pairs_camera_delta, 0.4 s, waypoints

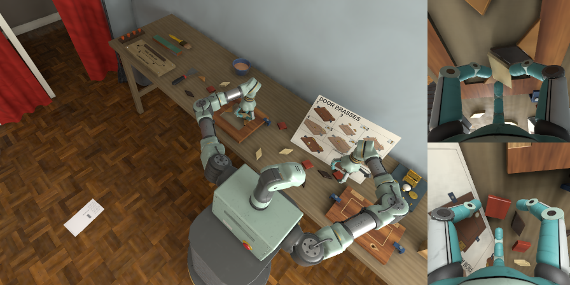R 661 161 1303, -5 56 83, -98 11 -13, 69, tips 0 -43 146, 37 21 145, -36 21 145. L 184 -155 1483, -5 56 83, 40 -74 53, 31, tips 0 28 132, 18 -12 132, -18 -11 132. Base. Camera 1995, 4 -56 -83

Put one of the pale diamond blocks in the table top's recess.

R: position x=+0 y=+0 z=+0 grip=-1 thumb thumb_x=+0 thumb_y=+0 thumb_z=+0 index index_x=+0 index_y=+0 index_z=+0 middle middle_x=-1 middle_y=+1 middle_z=+0 | L: position x=+0 y=+6 z=+11 rotation rx=-0.1 ry=-0.3 rz=+0.6 grip=-16 thumb thumb_x=+0 thumb_y=-7 thumb_z=-4 index index_x=-2 index_y=+5 index_z=-2 middle middle_x=+1 middle_y=+5 middle_z=-2 | base forward=+0 left=+0 turn_left=+0.0
